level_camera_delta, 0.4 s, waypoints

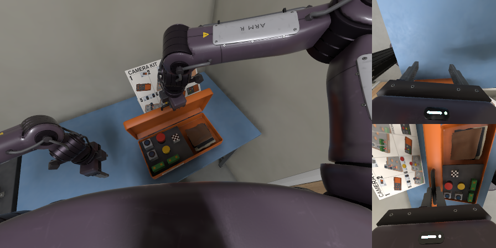R -60 428 362, -17 94 30, 46 34 -82, 10. L -346 583 149, 0 100 0, -33 0 94, 79. Base. Head -3 58. Camera 725, 0 85 52, 100 0 0

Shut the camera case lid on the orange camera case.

R528517457503500501499 L500500500 B500500500 E500500
